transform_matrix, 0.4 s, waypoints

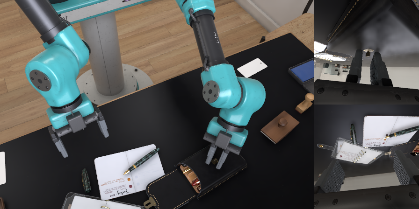R 756 -261 136, 40 4 -92, -7 100 1, 94. L 913 29 48, 34 -49 -80, 82 58 0, 18. Camera 1158 -262 774, -53 26 -81, 44 90 0
right matrix: -0.914 -0.071 0.399 0.756 -0.060 0.997 0.039 -0.261 -0.401 0.012 -0.916 0.136; gripper: 0.094
left matrix: -0.462 0.818 0.343 0.913 0.652 0.575 -0.494 0.029 -0.601 -0.005 -0.799 0.048; gripper: 0.018

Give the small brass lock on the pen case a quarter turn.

right matrix: -0.914 -0.071 0.400 0.756 -0.060 0.997 0.040 -0.261 -0.401 0.012 -0.916 0.137
left matrix: -0.461 0.817 0.345 0.913 0.651 0.576 -0.494 0.029 -0.603 -0.003 -0.798 0.048; gripper: 0.013
